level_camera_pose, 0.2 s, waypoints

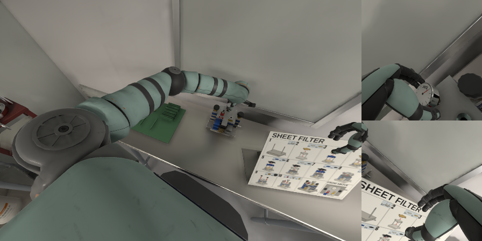R 468 337 161, 1 100 0, 53 0 85, 43, tips 12 12 104, 18 67 105, 3 67 106. L 281 510 477, 0 100 -1, -31 0 -95, 51, tips 13 -8 105, 18 -72 105, 3 -72 105. Base. Head 33 54. Camera 673, 0 81 59, 100 0 0
R617584290501600500553500585043t500500500i500500500m500500500 L570628369500600499469500405051t500500500i500500500m500500500 B500500500 E500500

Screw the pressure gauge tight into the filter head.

Rm500501500 L570628369500600500508500400042t500495500i499504500m500505500
